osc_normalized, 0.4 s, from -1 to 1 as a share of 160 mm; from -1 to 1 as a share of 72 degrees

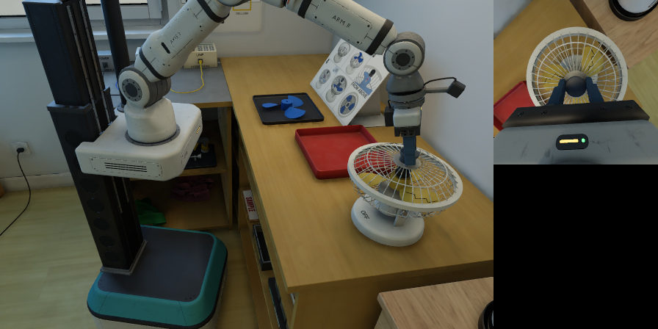R 745 -202 208, 30 -9 -95, -28 -96 0, 39. Base. Camera 464 -886 630, -10 81 -58, 99 13 2

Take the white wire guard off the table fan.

[-0.002, -0.004, 0.088, -0.003, -0.004, 0.002, 0.48, 0.000, 0.000, 0.000]
